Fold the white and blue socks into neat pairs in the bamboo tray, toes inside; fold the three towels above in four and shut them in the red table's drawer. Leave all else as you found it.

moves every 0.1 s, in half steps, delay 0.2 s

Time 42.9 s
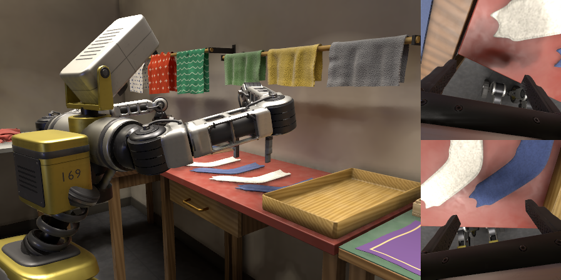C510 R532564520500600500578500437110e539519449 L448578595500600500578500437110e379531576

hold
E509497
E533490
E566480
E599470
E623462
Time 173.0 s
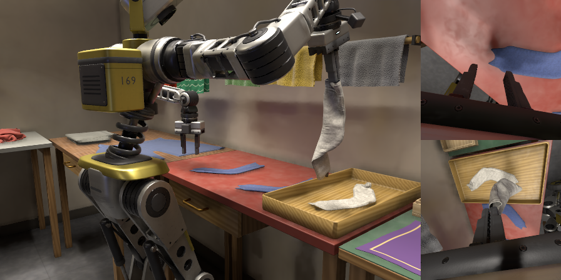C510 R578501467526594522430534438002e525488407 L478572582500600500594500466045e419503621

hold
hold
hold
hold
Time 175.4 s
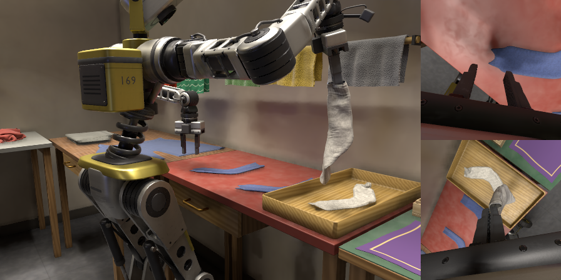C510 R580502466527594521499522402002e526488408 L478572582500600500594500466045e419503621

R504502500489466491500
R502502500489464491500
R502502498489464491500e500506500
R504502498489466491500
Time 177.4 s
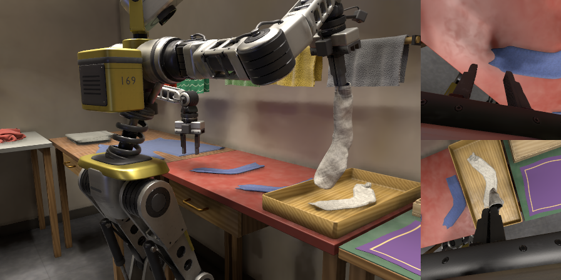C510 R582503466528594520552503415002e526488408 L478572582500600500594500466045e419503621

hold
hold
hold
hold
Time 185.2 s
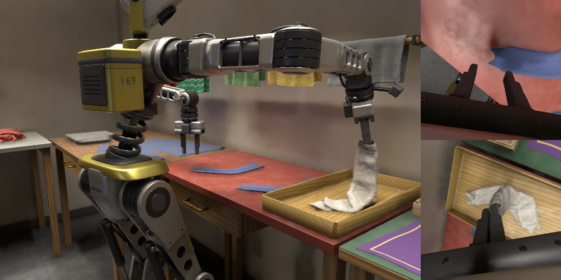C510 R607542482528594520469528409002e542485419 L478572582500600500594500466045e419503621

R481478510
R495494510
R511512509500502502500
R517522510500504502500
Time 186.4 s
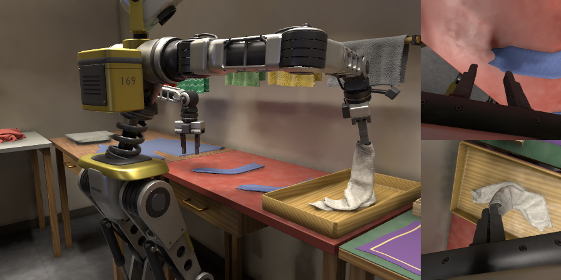C510 R610546489528594520465529411002e548485425 L478572582500600500594500466045e419503621

R510524517500502504500
R510524519499500506500
R510524519499500506500
R508524519500502504500
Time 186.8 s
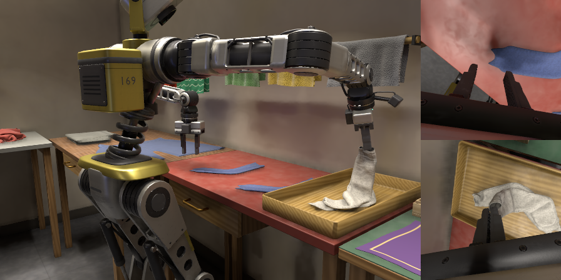C510 R613550491526594520463529412002e551486428 L478572582500600500594500466045e419503621

R508524519500502504500
R508524519499500506500
R508526519499500506500e519500530
R510526519499500506500e519498530
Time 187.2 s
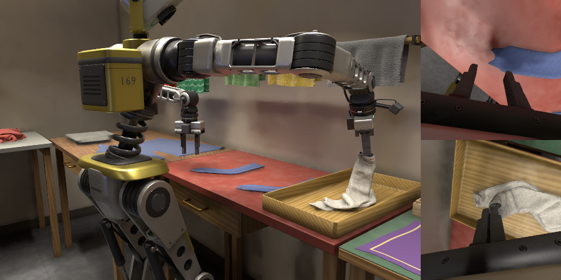C510 R615556496522596519461527412002e555487435 L478572582500600500594500466045e419503621

R510520519500500504500
R505512511
hold
hold
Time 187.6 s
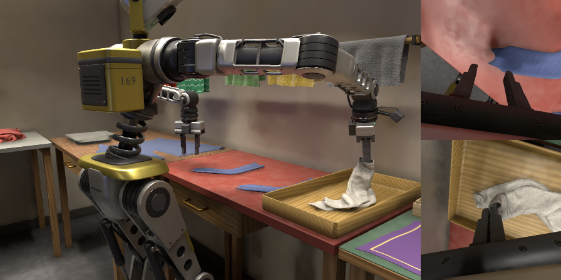C510 R617561500518597519461525411002e558487441 L478572582500600500594500466045e419503621

R500500500
R502502502500502502500
R503510508498502504500
R507520515497500506500
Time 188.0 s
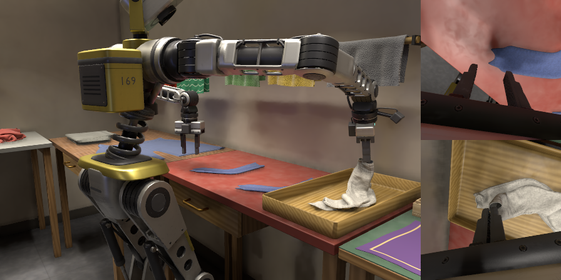C510 R617561500518597519460525412002e558488441 L478572582500600500594500466045e419503621

R508524517497500506500
R508524517497502506500
R506524517495502506500
R508524517495500506500
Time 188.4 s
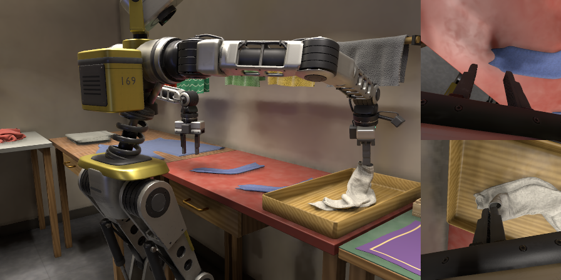C510 R618565503514597517459522411002e561489447 L478572582500600500594500466045e419503621

R508524517497500508500
R506524517497502508500
R506524517497502506500
R508524517495500506500
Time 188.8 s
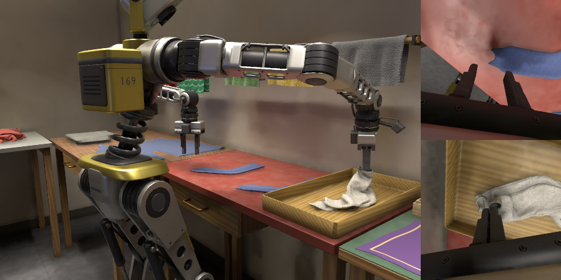C510 R620571507509599514457517411002e564492456 L478572582500600500594500466045e419503621

R509522515496500504500
R505520513496502504500
R507518511496502502500
R507520513496502502500
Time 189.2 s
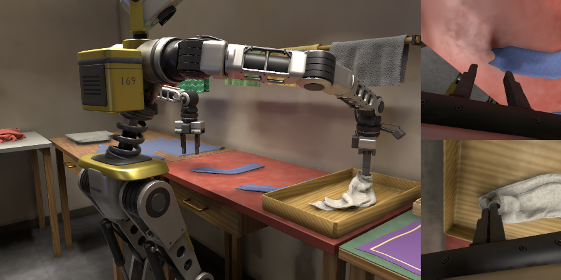C510 R621575510506599512457513411002e565495462 L478572582500600500594500466045e419503621

R507520515496500502500
R507520515496500502500
R505520513496502502500
R505518511496502502500
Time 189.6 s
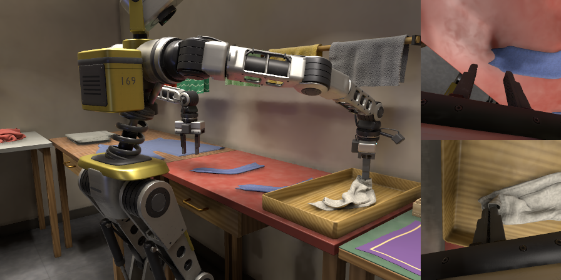C510 R623580513504600509456510411002e565499472 L478572582500600500594500466045e419503621

R503510508
hold
hold
R500500498
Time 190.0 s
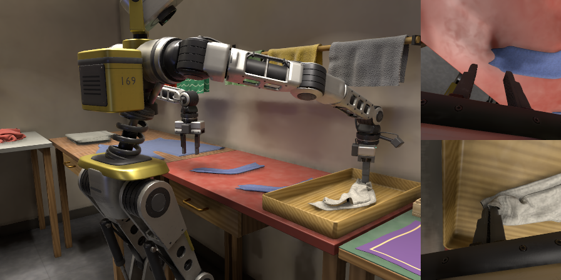C510 R624583515503600506455507411002e564501477 L478572582500600500594500466045e419503621

R502500498
R506504497
R508508497500500502510
R508506501
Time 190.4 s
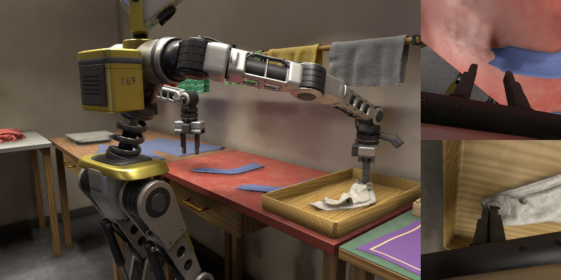C510 R624583514503600506455507411002e564502478 L478572582500600500594500466045e419503621

R505502509500500500512
R505500511
R505500509
R507500513
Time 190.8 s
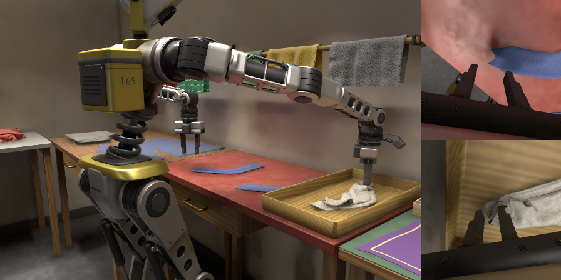C510 R626584515503600506455507411024e563504483 L478572582500600500594500466045e419503621

R509500513
R505500513e480518562
R501500508e478518558
Re484512537
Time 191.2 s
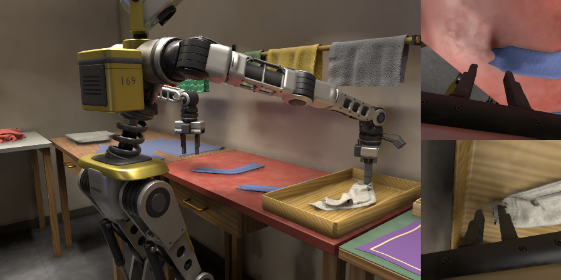C510 R627584518503600507455507411024e560507493 L478572582500600500594500466045e419503621

hold
hold
hold
R502498496498504500509e516484455
R495496489498506500500e531466409
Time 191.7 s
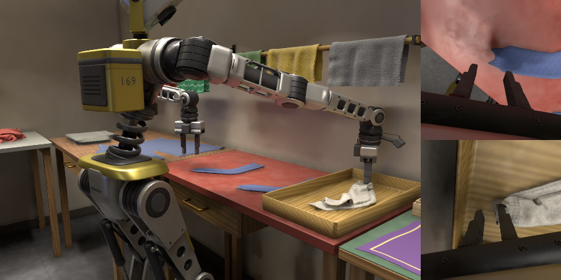C510 R627584518503600506455507411024e558508497 L478572582500600500594500466045e419503621

R482498480500508502500
R478498482500508502500
R481498484500508500500
R487496487500506500500
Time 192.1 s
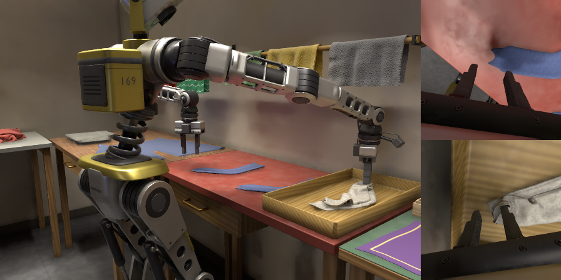C510 R625583516503600505451506413033e564502480 L478572582500600500594500466045e419503621

R488496483500506502500
R478496476500512502503
R464492460498520502503
R451490447496526504500
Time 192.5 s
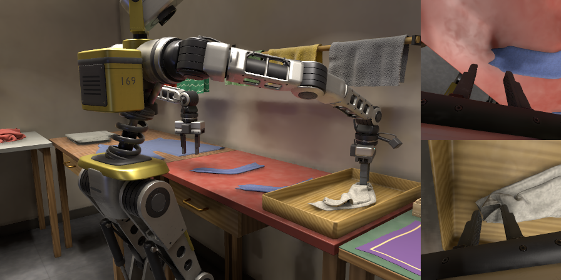C510 R622583513503600505447506415033e565500474 L478572582500600500594500466045e419503621

R445490442496528504500
R445490444498528504504
R445490442497528506500
R454490453498522504500
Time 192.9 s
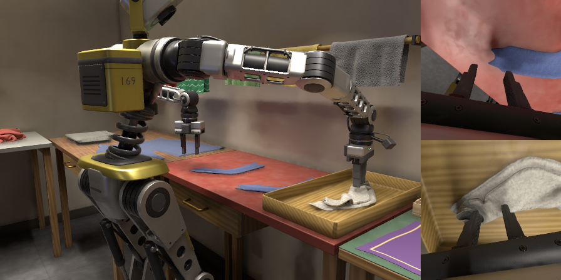C510 R611581501502600502431503427040e563493454 L478572582500600500594500466045e419503621

R476496478498512502500
R494500495
R500502500500500502500
R500500500
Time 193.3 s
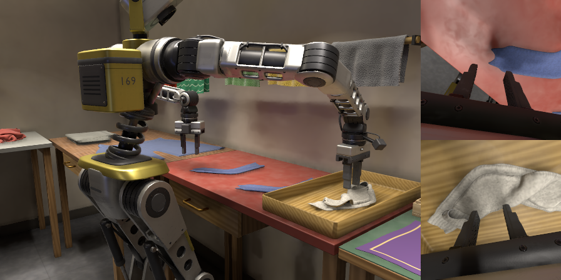C510 R604579494500600500422501437040e560491446 L478572582500600500594500466045e419503621

hold
hold
R470506483500512500504
R439512466500524500508
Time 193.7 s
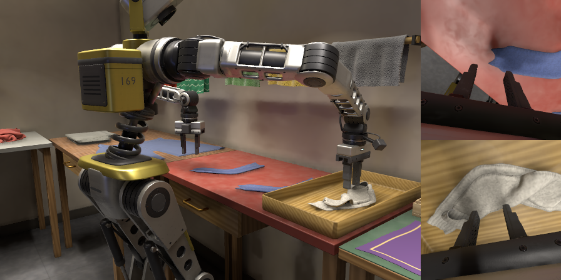C510 R604579494500600500422500437040e561491446 L478572582500600500594500466045e419503621

R426514456500530500500
R428514459500530500504
R428516461500530500500
R426516460500532502504
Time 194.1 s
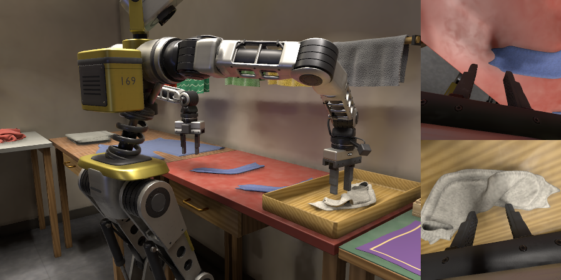C510 R590582486500600500411500454052e555490435 L478572582500600500594500466045e419503621

R428514461500532502500
R432514461500528500500
R456508476500518500500
hold
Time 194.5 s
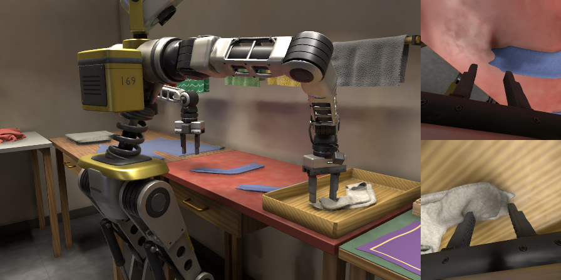C510 R575585478500600500403500475056e548488425 L478572582500600500594500466045e419503621

hold
hold
hold
hold
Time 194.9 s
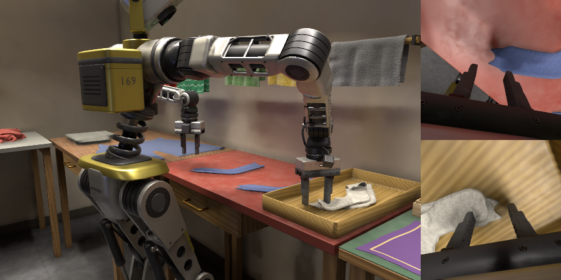C510 R573585476500600500403500478056e547487424 L478572582500600500594500466045e419503621

R505498492501502494496
R507498487503502488500
R505502488503502492500
R500508496
R500510498
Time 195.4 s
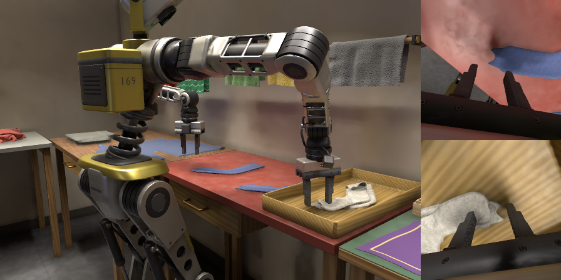C510 R574585475505600502402505479052e545486422 L478572582500600500594500466045e419503621

R500510500
R500510500
R500510500500500500494
R502508500
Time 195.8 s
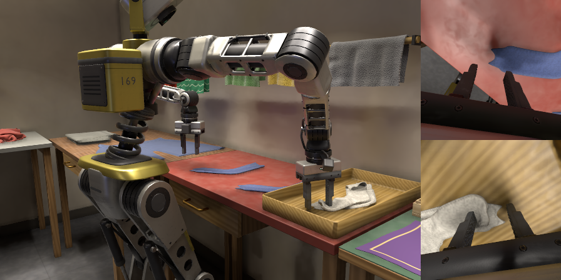C510 R574587474505600502402505479052e546487423 L478572582500600500594500466045e419503621

R502506500498500500493
R506506501
R504506500500500502493
R506506501
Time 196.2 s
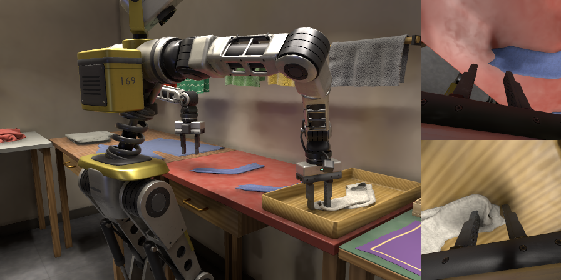C510 R574588475506600501402506479039e547487424 L478572582500600500594500466045e419503621

R504506500500500502494
R506506501
R506506501500500502494
R508506501
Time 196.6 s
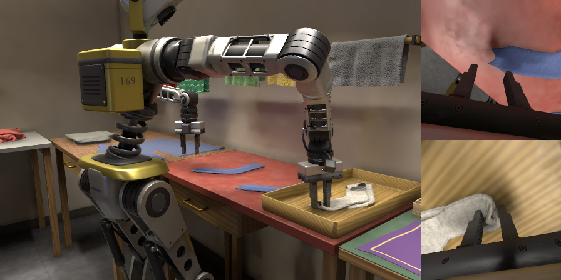C510 R576588475506600502402506479026e547487424 L478572582500600500594500466045e419503621

R506506501500500500493
R508506501
R506506501500500502496
R506508501
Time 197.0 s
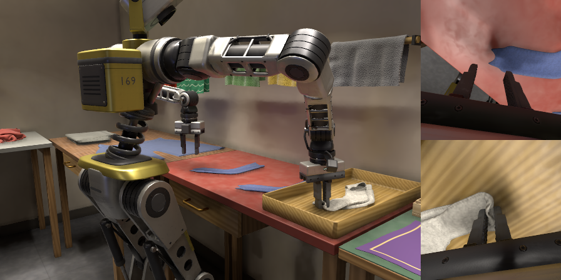C510 R577587475506600502402506479013e547487425 L478572582500600500594500466045e419503621

R506508501498500500495
R508508501
R506508499
R504508498
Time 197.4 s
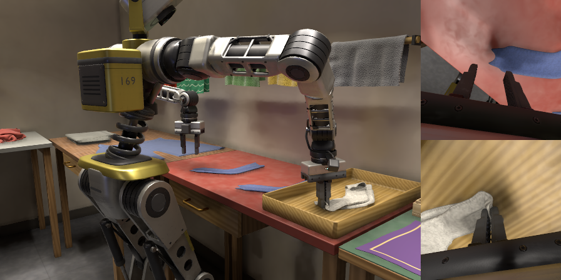C510 R578587476506600501402506479004e548488425 L478572582500600500594500466045e419503621

hold
hold
R504498498
R506488499
R506480501
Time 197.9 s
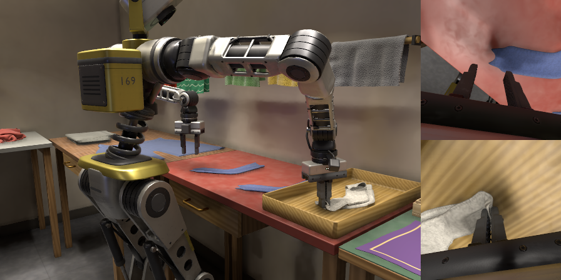C510 R578587476506600501402506479004e548488425 L478572582500600500594500466045e419503621

R504476502
R508472503500498500500
R512470501500496500500
R514470501500494502500
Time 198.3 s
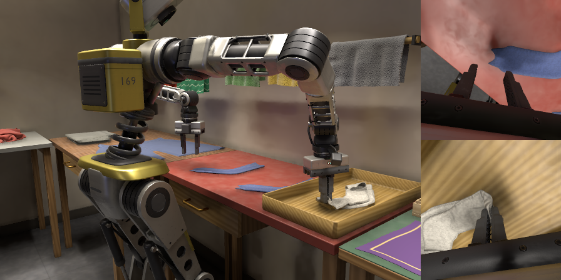C510 R580582476506600501402506479004e547487424 L478572582500600500594500466045e419503621

R514472503
R510482503500498500500
hold
hold
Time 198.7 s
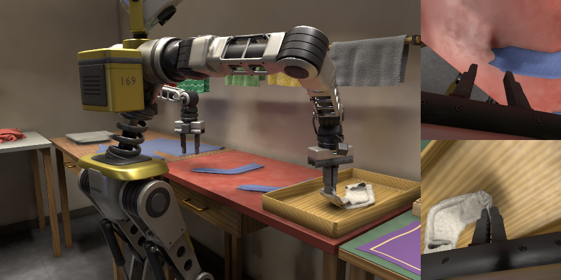C510 R583577476505600501403505476004e546486423 L478572582500600500594500466045e419503621

hold
R510492503500496502500
R521484506500492502500
R527482511500490502500
R529484511500490502500
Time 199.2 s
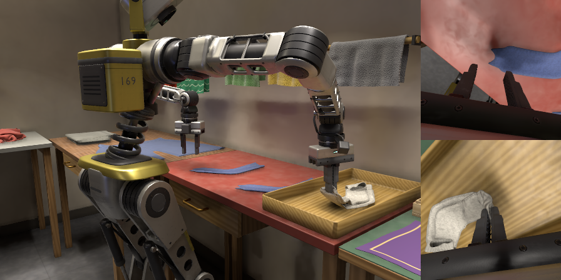C510 R584575477505600501404505474004e546486423 L478572582500600500594500466045e419503621

R531490511498490504500
R533496511498488504500
R535500514500488504500
R535502513500488504500
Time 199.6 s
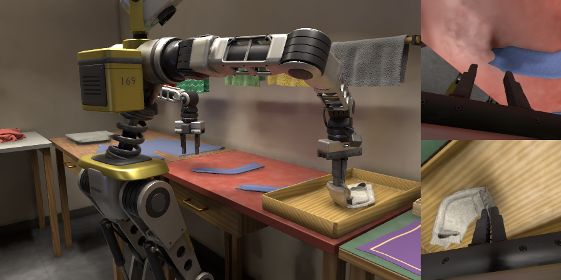C510 R590573479502600501406502467004e550487427 L478572582500600500594500466045e419503621

R531508515498488502500
R529514515498490500500
R527518513500490500500e521504530
R527520513500490500500
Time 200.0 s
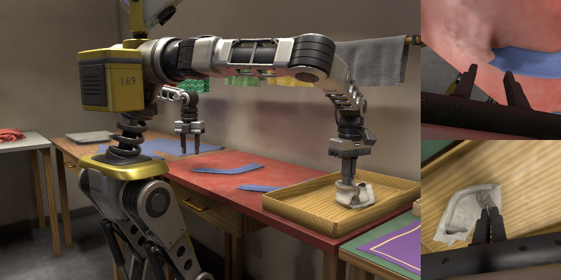C510 R597574482500600500409500459004e554489434 L478572582500600500594500466045e419503621

R523520512
R515526508500496498500
R512526505
R512524505500498500500
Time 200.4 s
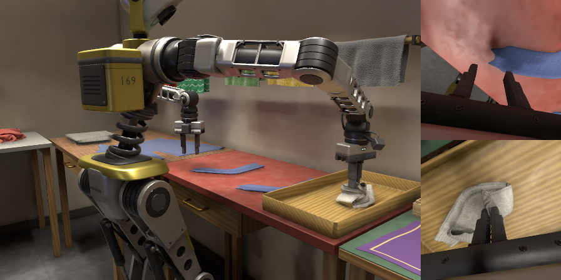C510 R602578485500600500411500454004e557490439 L478572582500600500594500466045e419503621

R508514503
hold
R500500500
hold
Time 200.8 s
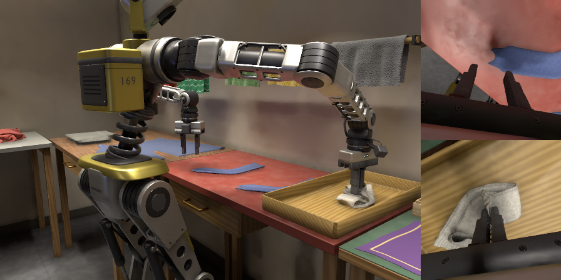C510 R604582485500600500412500453004e559492442 L478572582500600500594500466045e419503621

R500502500
R500508500
R502512502500500500510
R504510502500500500508
